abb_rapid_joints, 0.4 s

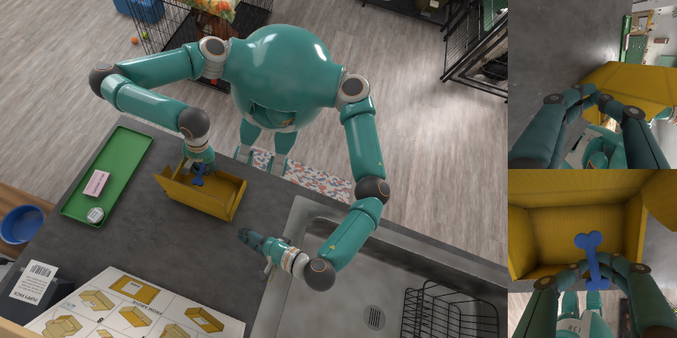R joints 114 71 -60 120 -76 100 -7, 436 -161 85, 9 -1 -100, -11 -99 0, 11, tips 0 -13 146, 12 14 147, -12 17 146. L joints 100 45 -49 59 -51 85 -71, 588 17 88, -26 -80 -53, -17 -50 85, 0, tips 0 5 144, 12 -3 146, -12 -3 146. Torso joints 392. Base. Camera 709 18 829, -40 -3 -92, -25 97 8
T_ROB_R: MoveAbsJ [114.0,70.7,-60.1,119.7,-76.4,99.6,-6.5], vmax, fine, tool0;
T_ROB_R: g_MoveTo 11.4;
T_ROB_R: Set_thumb [0.0,-13.0,145.6];
T_ROB_R: Set_index [11.5,13.8,147.0];
T_ROB_R: Set_middle [-11.5,17.2,146.1];
T_ROB_L: MoveAbsJ [100.2,45.0,-49.3,59.4,-50.5,84.9,-71.5], vmax, fine, tool0;
T_ROB_L: g_MoveTo 0.0;
T_ROB_L: Set_thumb [0.0,5.3,144.4];
T_ROB_L: Set_index [11.5,-2.8,146.0];
T_ROB_L: Set_middle [-11.5,-2.9,146.4];
Set_torso [392.0];
Set_base [0.0,0.0,0.0];

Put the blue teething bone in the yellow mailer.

T_ROB_R: MoveAbsJ [108.0,69.6,-62.7,121.5,-83.3,95.0,-6.2], vmax, fine, tool0;
T_ROB_R: g_MoveTo 0.0;
T_ROB_R: Set_thumb [0.0,-2.0,141.0];
T_ROB_R: Set_index [11.5,3.0,143.2];
T_ROB_R: Set_middle [-11.5,10.3,143.6];
T_ROB_L: MoveAbsJ [100.3,44.8,-49.4,59.0,-50.6,85.0,-71.6], vmax, fine, tool0;
T_ROB_L: Set_thumb [0.0,3.4,143.6];
T_ROB_L: Set_index [11.5,-1.3,145.3];
T_ROB_L: Set_middle [-11.5,-1.0,145.2];
